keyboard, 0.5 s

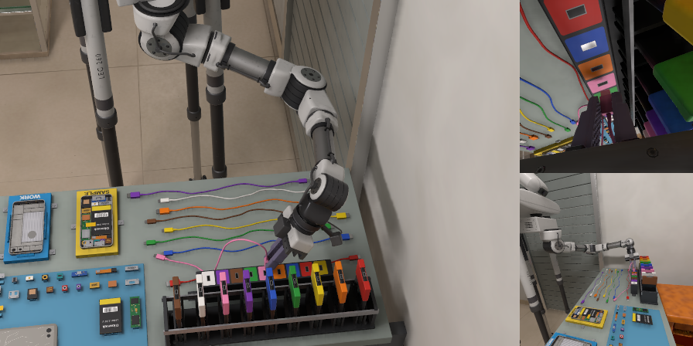R 64 1512 1004, -52 83 -22, 13 -18 -97, 15. Base. Camera 1624, 2 77 64, 100 -3 0

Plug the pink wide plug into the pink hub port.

> a3 f13 x15
